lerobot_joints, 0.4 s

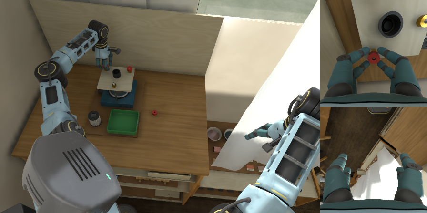R joints 131 -2 -136 30 -32 107 113, 560 -108 475, 0 0 -100, 0 100 0, 112, tips 19 -66 131, 19 66 131, -19 66 131, -19 -66 131. L joints 34 88 -31 60 87 -92 19, 357 685 204, 0 0 -100, -66 -75 0, 16, tips 19 16 131, 19 -16 131, -19 -16 131, -19 16 131. Torso joints 784. Base. Camera 137 -150 1052, 33 46 -82, 86 -51 5
{"right_j1.pos": 131.0, "right_j2.pos": -1.7, "right_j3.pos": -135.8, "right_j4.pos": 30.2, "right_j5.pos": -32.3, "right_j6.pos": 106.7, "right_j7.pos": 113.1, "right_grip.pos": 100, "right_thumb_x.pos": 18.6, "right_thumb_y.pos": -65.8, "right_thumb_z.pos": 131.2, "right_index_x.pos": 18.6, "right_index_y.pos": 65.7, "right_index_z.pos": 131.2, "right_middle_x.pos": -18.6, "right_middle_y.pos": 65.7, "right_middle_z.pos": 131.2, "right_ring_x.pos": -18.6, "right_ring_y.pos": -65.7, "right_ring_z.pos": 131.2, "left_j1.pos": 34.4, "left_j2.pos": 88.3, "left_j3.pos": -31.1, "left_j4.pos": 60.0, "left_j5.pos": 86.9, "left_j6.pos": -91.9, "left_j7.pos": 19.4, "left_grip.pos": 14, "left_thumb_x.pos": 18.7, "left_thumb_y.pos": 16.0, "left_thumb_z.pos": 131.1, "left_index_x.pos": 18.6, "left_index_y.pos": -16.3, "left_index_z.pos": 131.2, "left_middle_x.pos": -18.6, "left_middle_y.pos": -16.5, "left_middle_z.pos": 131.0, "left_ring_x.pos": -18.6, "left_ring_y.pos": 16.2, "left_ring_z.pos": 130.9, "t1.pos": 783.9, "forward.pos": 0.0, "left.pos": 0.0, "turn_left.pos": 0.0}

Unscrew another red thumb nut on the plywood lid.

{"right_j1.pos": 131.0, "right_j2.pos": -1.7, "right_j3.pos": -135.8, "right_j4.pos": 30.2, "right_j5.pos": -32.3, "right_j6.pos": 106.7, "right_j7.pos": 113.1, "right_grip.pos": 100, "right_thumb_x.pos": 18.6, "right_thumb_y.pos": -65.8, "right_thumb_z.pos": 131.2, "right_index_x.pos": 18.6, "right_index_y.pos": 65.7, "right_index_z.pos": 131.2, "right_middle_x.pos": -18.6, "right_middle_y.pos": 65.7, "right_middle_z.pos": 131.2, "right_ring_x.pos": -18.6, "right_ring_y.pos": -65.7, "right_ring_z.pos": 131.2, "left_j1.pos": 34.0, "left_j2.pos": 88.1, "left_j3.pos": -30.4, "left_j4.pos": 59.7, "left_j5.pos": 86.8, "left_j6.pos": -92.0, "left_j7.pos": -44.3, "left_grip.pos": 14, "left_thumb_x.pos": 18.5, "left_thumb_y.pos": 15.8, "left_thumb_z.pos": 130.8, "left_index_x.pos": 18.6, "left_index_y.pos": -16.2, "left_index_z.pos": 131.4, "left_middle_x.pos": -18.6, "left_middle_y.pos": -16.6, "left_middle_z.pos": 131.2, "left_ring_x.pos": -18.6, "left_ring_y.pos": 15.7, "left_ring_z.pos": 130.6, "t1.pos": 783.9, "forward.pos": 0.0, "left.pos": 0.0, "turn_left.pos": 0.0}
